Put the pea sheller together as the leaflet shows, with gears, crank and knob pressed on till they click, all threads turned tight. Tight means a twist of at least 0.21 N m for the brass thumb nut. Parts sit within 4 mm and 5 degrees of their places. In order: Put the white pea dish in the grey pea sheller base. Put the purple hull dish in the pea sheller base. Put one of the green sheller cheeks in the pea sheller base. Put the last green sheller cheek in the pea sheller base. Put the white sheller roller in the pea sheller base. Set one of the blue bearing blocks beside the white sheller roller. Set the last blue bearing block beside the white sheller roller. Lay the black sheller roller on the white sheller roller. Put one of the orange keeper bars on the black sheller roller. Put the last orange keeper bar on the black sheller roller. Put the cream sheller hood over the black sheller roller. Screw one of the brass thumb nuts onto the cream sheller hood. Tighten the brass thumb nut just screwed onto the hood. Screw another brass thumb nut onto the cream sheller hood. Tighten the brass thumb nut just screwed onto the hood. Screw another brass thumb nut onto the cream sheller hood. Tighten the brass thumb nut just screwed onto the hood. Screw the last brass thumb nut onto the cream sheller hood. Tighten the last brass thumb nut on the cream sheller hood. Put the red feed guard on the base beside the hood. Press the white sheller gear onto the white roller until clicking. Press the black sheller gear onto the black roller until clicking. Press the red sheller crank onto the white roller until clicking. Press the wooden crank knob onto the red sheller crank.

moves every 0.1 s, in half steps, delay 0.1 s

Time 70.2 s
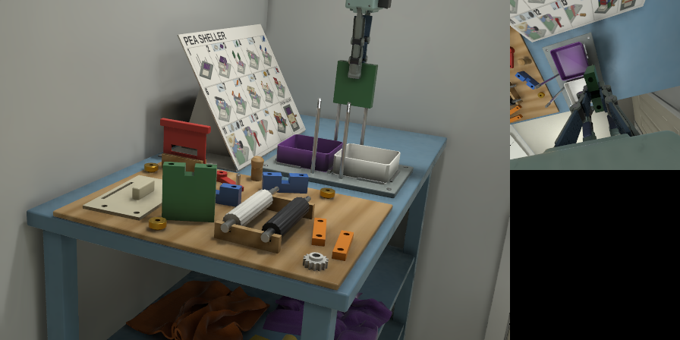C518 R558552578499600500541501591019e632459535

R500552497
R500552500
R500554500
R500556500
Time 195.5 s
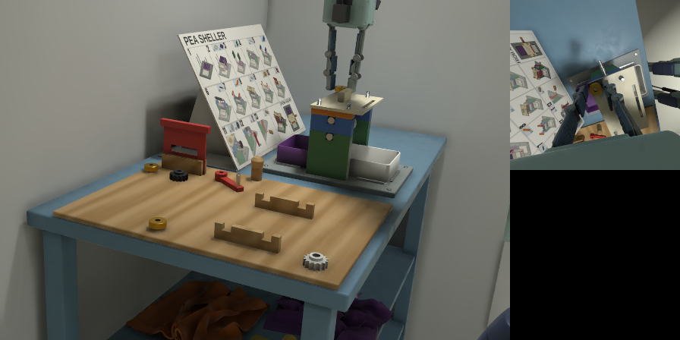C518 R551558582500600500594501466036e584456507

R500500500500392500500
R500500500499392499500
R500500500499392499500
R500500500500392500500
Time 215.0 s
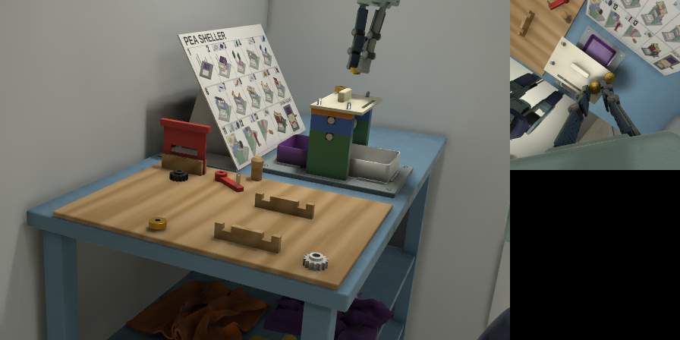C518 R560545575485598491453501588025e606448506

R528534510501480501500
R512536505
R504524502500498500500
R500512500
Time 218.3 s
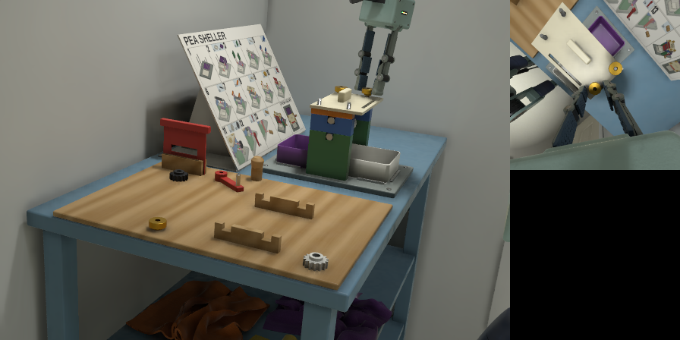C518 R565556576489599492442500581038e607450510

R497502497512500484500
R499500499509500489500
hold
hold
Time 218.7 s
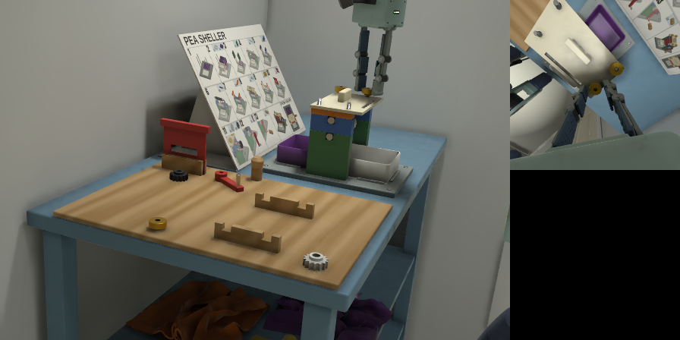C518 R565557575499600500442499581038e603449506

hold
hold
R500500500500490500497
R500500500500476500500
R500500500500442500500
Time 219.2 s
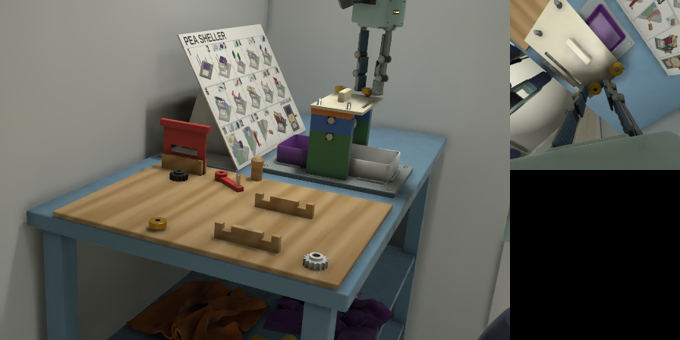C518 R565557575499600500437499578035e604449507

R500500500500410500500
R500500500500396500500
R500500500500396500500
R500500500500414500500
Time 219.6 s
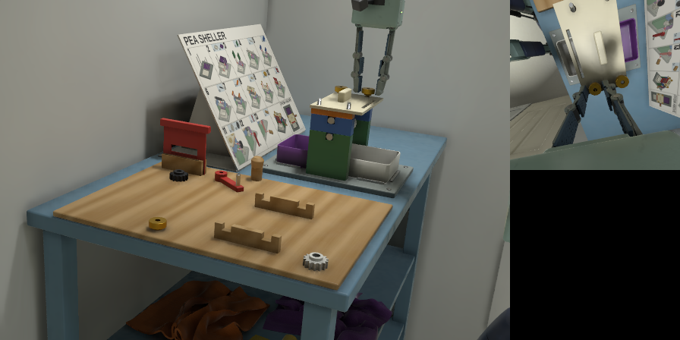C518 R565557575499600500403500522035e607449509

R500500500500434500465
R500500500500472500500
R500502500500512500500
R500502500500556500500
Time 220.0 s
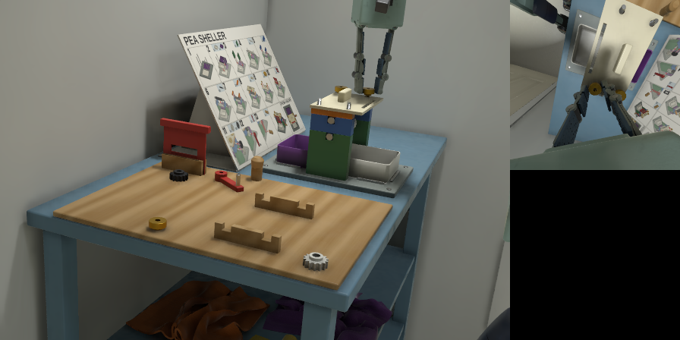C518 R565557575500600500401500485028e608450509

R500502500500590500500
R500502500500604500500
R500502500500604500500
R500502500500602500500
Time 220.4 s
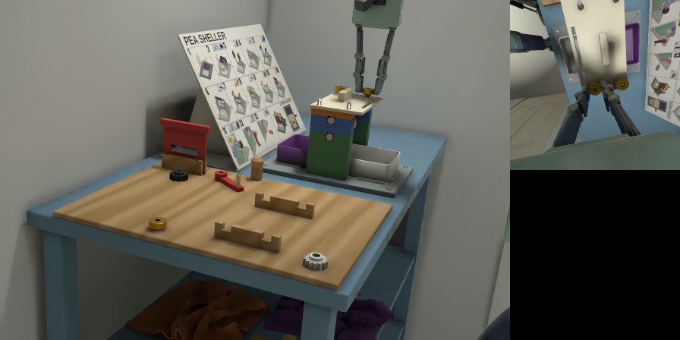C518 R565557575499600500414499550027e604449507

R500502500500602500500
R500502500500604500500
R501502499500602500500
R501502499500602500500
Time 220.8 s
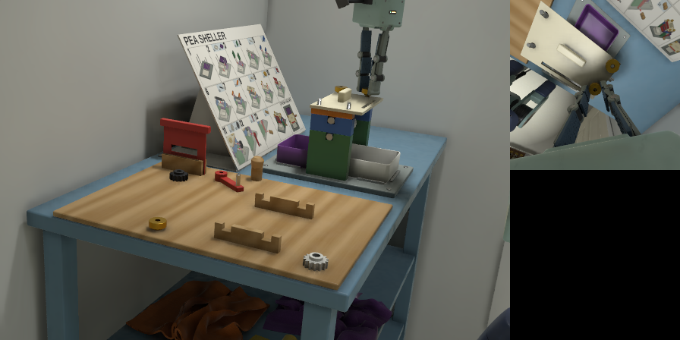C518 R564557575499600500474500597027e601449505

R501502499500602500500
R501502499500604500500
R501502499499604499500
R501502499499602499500
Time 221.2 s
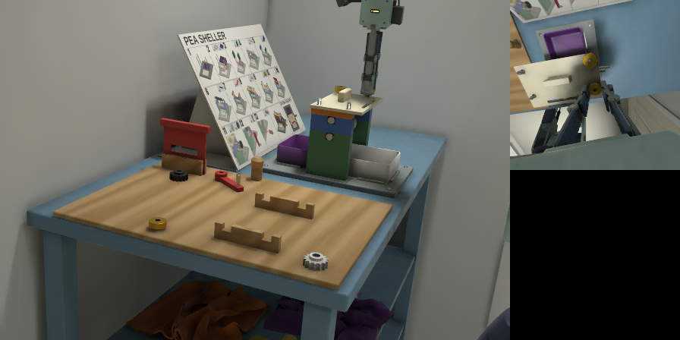C518 R564557576499600500541500591027e598449504

R501502499500604500500
R501500499500604500500
R501500499499606499500
R501500499499604499500
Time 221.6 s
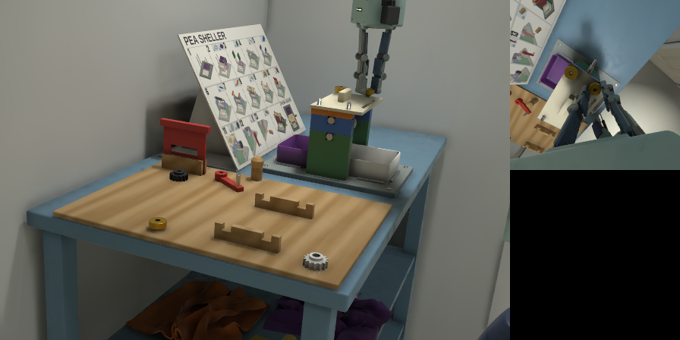C518 R565557576499600500597501526027e593449502

R500500497500604500500
R500500497500604500500
R500500497500602500500
R500500497500604500500
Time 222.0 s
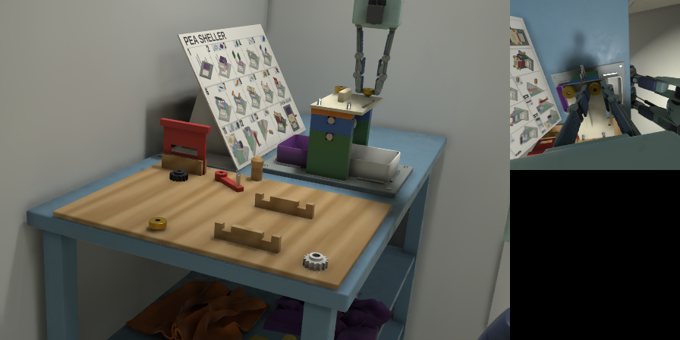C518 R565557576499600500586501450027e589450500

R499500499500602500500
R499500499500604500500
R499500499500602500500
R499500499500602500500
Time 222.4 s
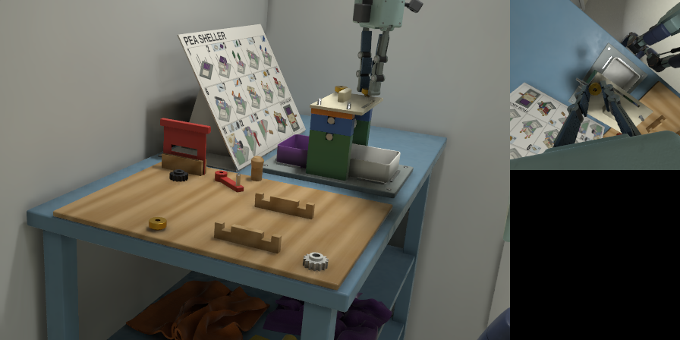C518 R565557576499600500535500406027e585451499

R499500499500604500500
R499498499501606499500
R499498499501604499500
R499498499500604500500e479508492
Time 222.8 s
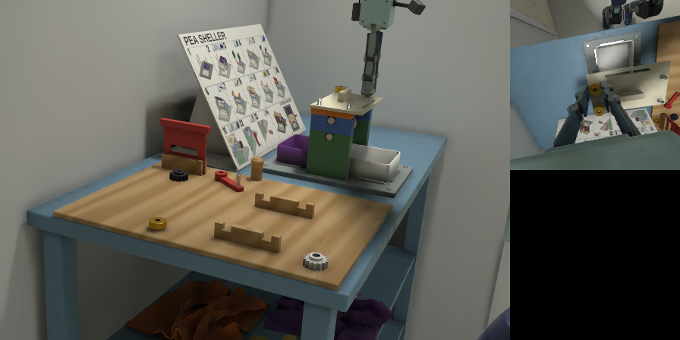C518 R565557575500600500449499414027e578453496

R500498500503600500500
R500498500503586500500
R500498500500564500500
R500498500500534500500
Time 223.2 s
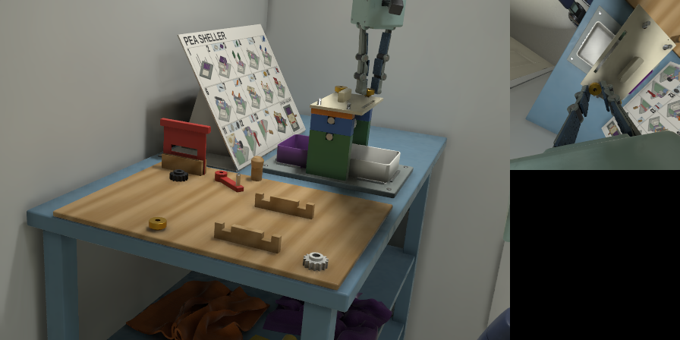C518 R565557575499600500408499460027e575455495

R500498500501512499500
hold
hold
hold
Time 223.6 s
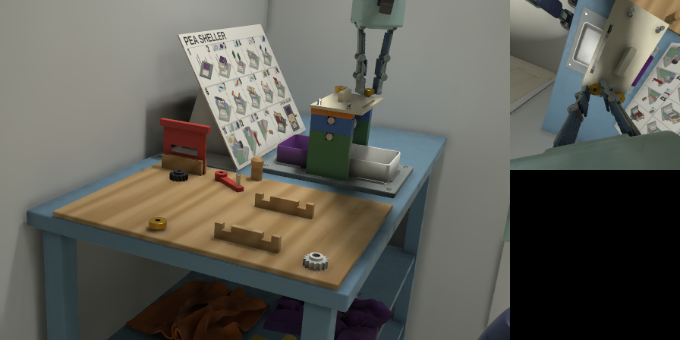C518 R565558575499600500403499475027e574455494

hold
R500496500
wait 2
R500496500500490500510
R500496500500474500509
R500496500499442499500
R500502500499412499500
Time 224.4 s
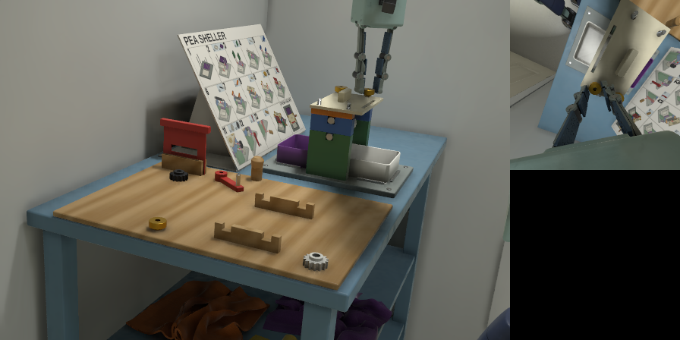C518 R565557575499600500406499467035e575455494

R500502500500398500500
R501500499500398500500
R501500499500398500500
R500500500500396500500
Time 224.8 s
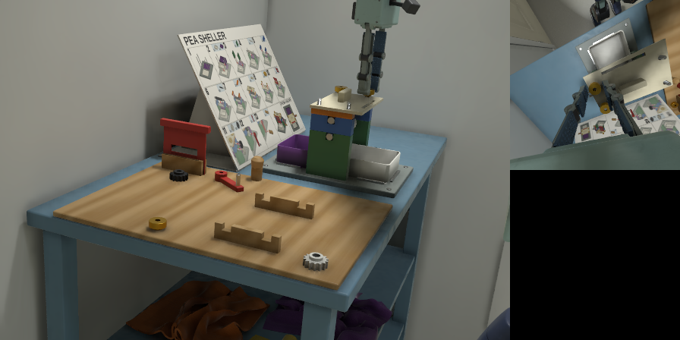C518 R565557575500600500460500408036e582452497

R500502500499398499500
R500500500499396499500
R500500500499398501500
R500500500499396501500
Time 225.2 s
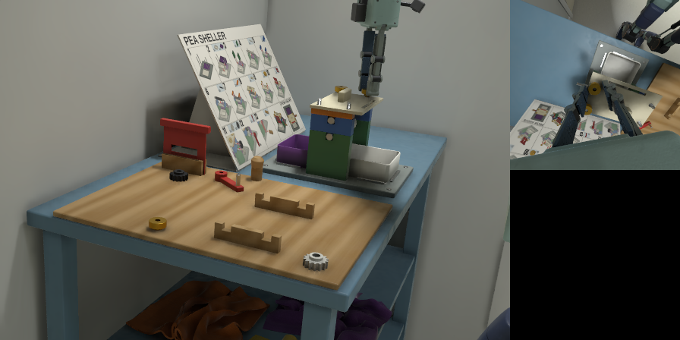C518 R565557575500600500535500406036e586451499

R501500501500394500500
R499500501500396500500
R500500500500398500500
R500500500500396500500
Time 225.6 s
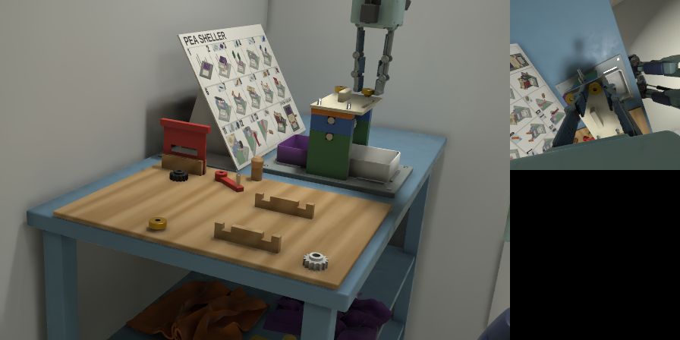C518 R565557575500600500587500451036e590450500

R501500499500398500500
R500502500497396500500
R500500500499396499500
R500500500500396500500
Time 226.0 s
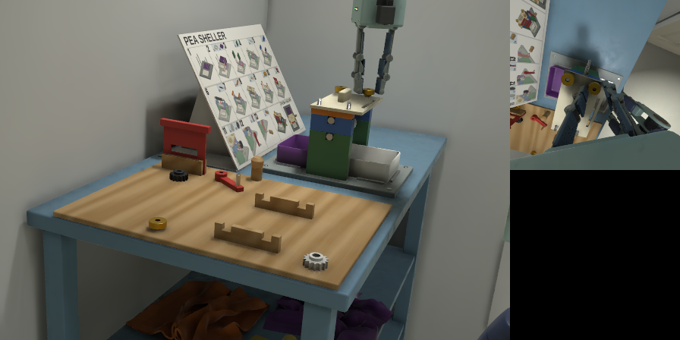C518 R565557575500600500593500537036e595449503

R499500499499398501500
R500500500500398500500
R500502500500396500500
R500500500500398500500
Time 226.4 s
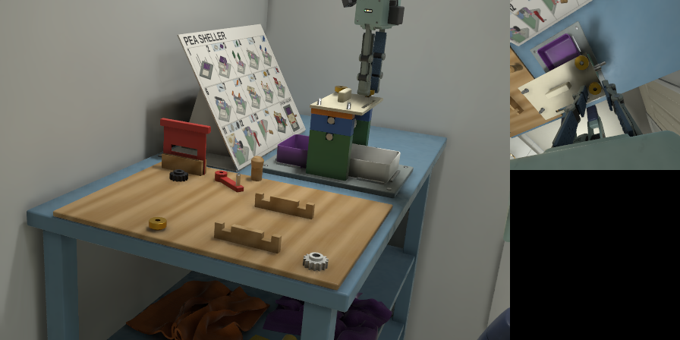C518 R565557575500600500549500587036e598449504

R500500500500396500500
R500500500500396500500
R500500500500398500500
R500500500500396500500
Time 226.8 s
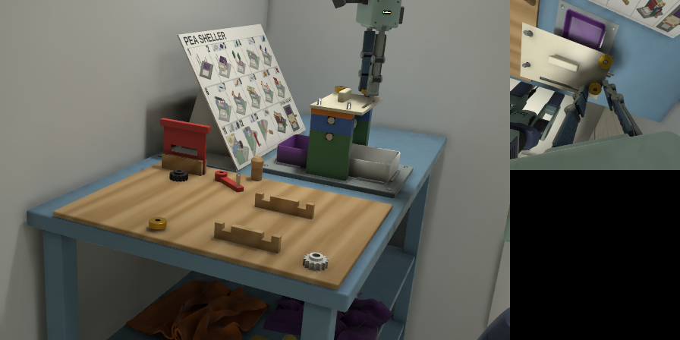C518 R565557575500600500464500593036e602449506

R501500501500396500500
R500502500500398500500
R500500500500398500500
R500500500500400500500
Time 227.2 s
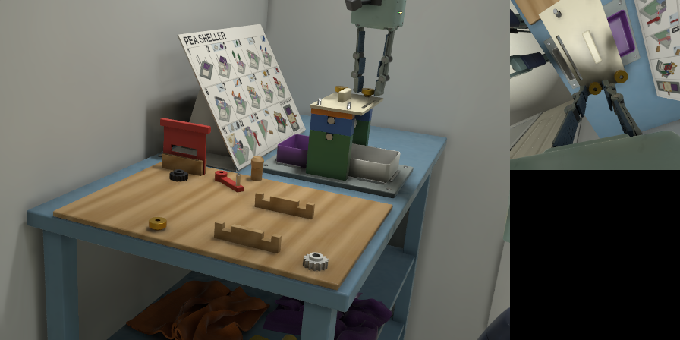C518 R565557575500600500408499540036e606449508

R500500500500416500500
R500500500500438500464
R500500500500472500500
R500500500500512500500
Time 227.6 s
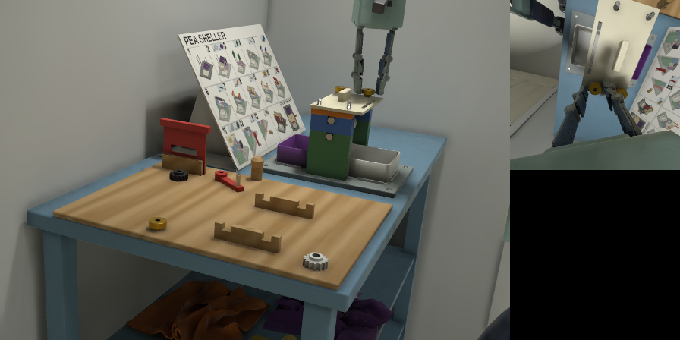C518 R565557575500600500401500487035e608450509

R500500500500556500500
R500500500500588500500
R500500500500602500500
R500500500500604500500
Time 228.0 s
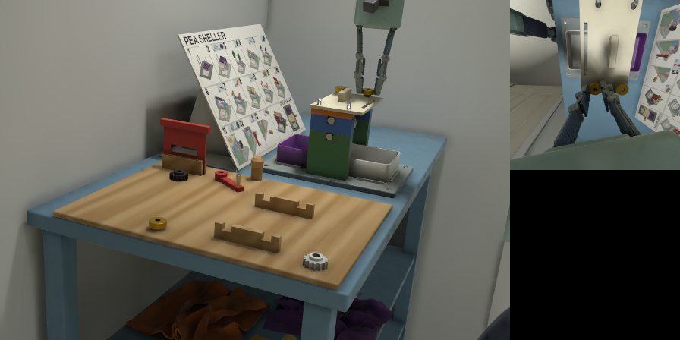C518 R565557575500600500405499532025e605449508

R500500500500602500500
R500500500500604500500
R501500499500604500500
R501500499500604500500
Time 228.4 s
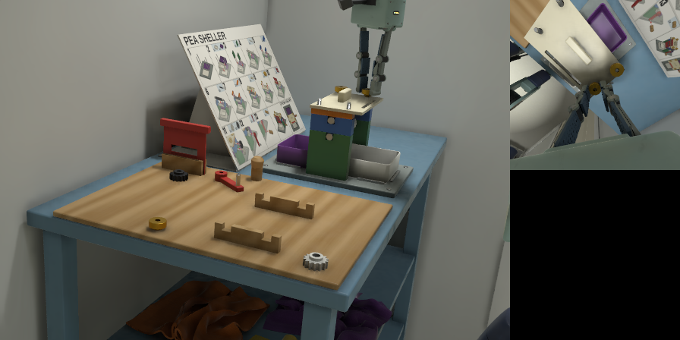C518 R565557575500600500455500590025e602449506

R501500499500604500500
R501500499500604500500
R501500499500604500500
R501500499500602500500
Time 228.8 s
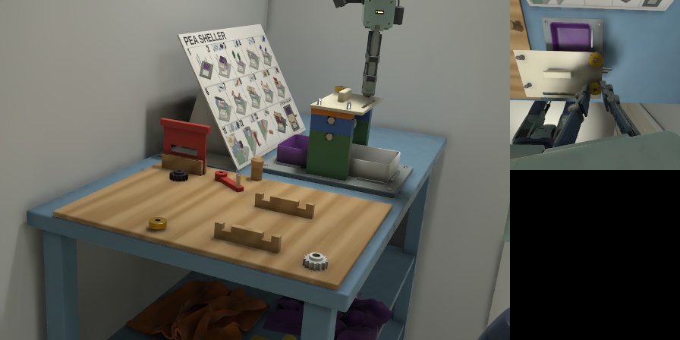C518 R565557575499600500533500595025e598449504

R501500499500602500500
R501500499500604500500
R501500499500604500500
R501498499500602500500
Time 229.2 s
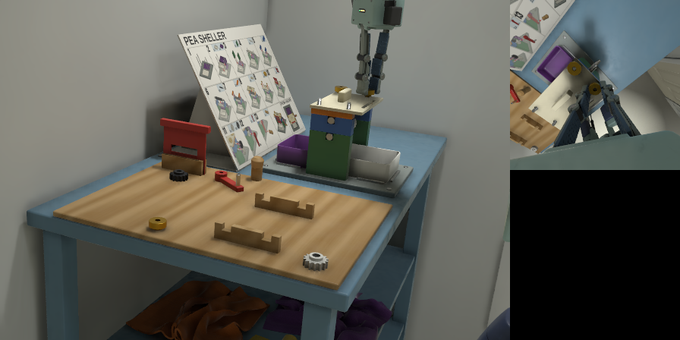C518 R565557576499600500590501544025e594449502

R501498499500602500500
R501498499500606500500
R501498499500602500500
R501498499500602500500
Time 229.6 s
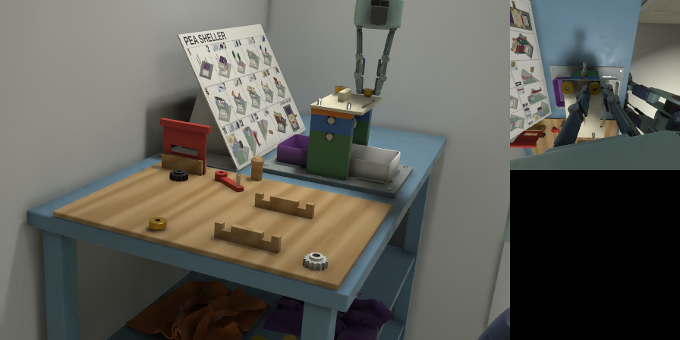C518 R565557576499600500597501477025e591450501

R501498499501604499500
R501498499501604499500
R500498500500604500500
R500498500500606500500
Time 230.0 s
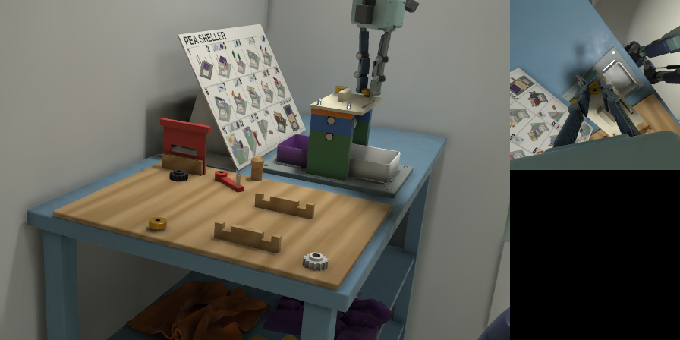C518 R565557575499600500544500410025e585451499

R500498500500602500500
R500498500501602499500
R500498500501604499500
R500496500501606499500e481506490
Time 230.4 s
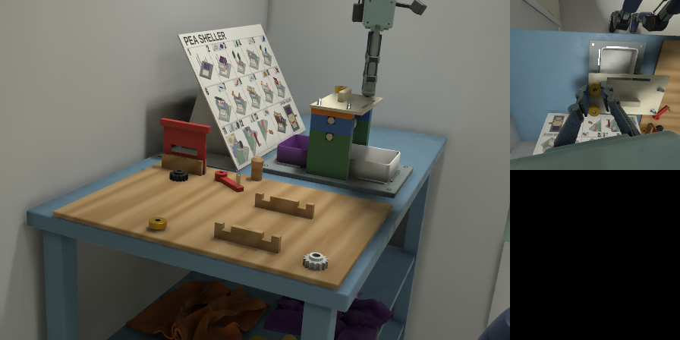C518 R565558576499600499478499403025e581452497

R500496500501604499500
R500496500503600500500
R500496500503586500500
R500496500501566499500
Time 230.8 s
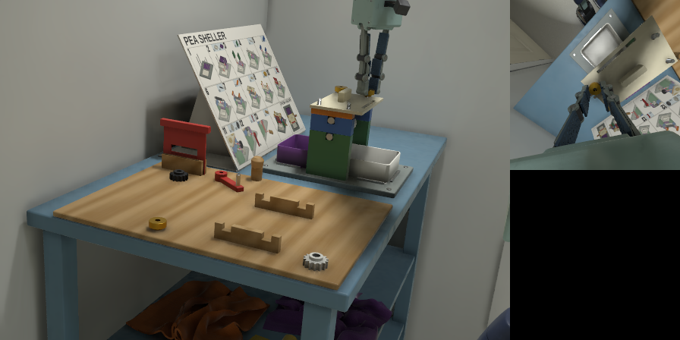C518 R565558575499600500416499446025e576454496

R500496500500536500500
hold
hold
R500496500500490500511
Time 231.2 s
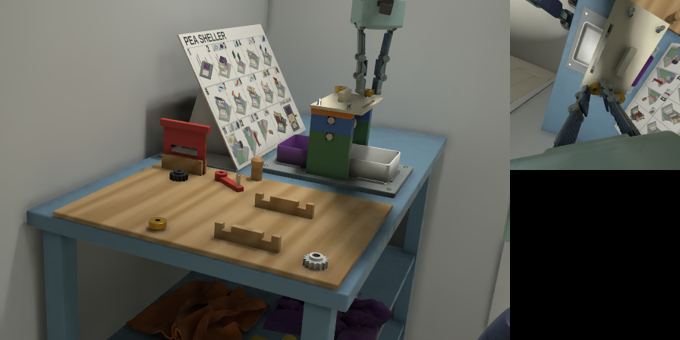C518 R565558575499600500403499475025e574455495

R500496500500474500500
R501498499500442500500
R501502499499412499500
R501502499499402499500
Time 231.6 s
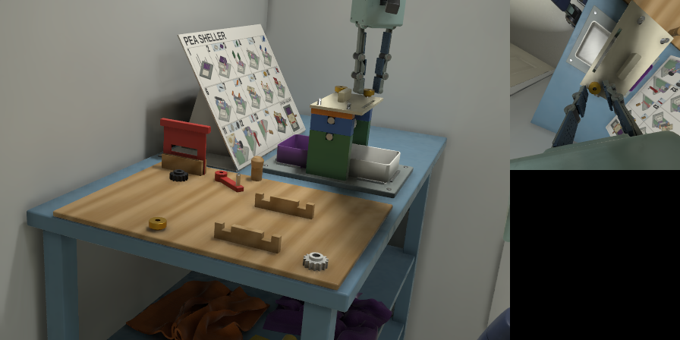C518 R565557576499600500412499453036e576454495

R500500500500398500500
R500500500500396500500
R500500500500396500500
R500502500499396499500
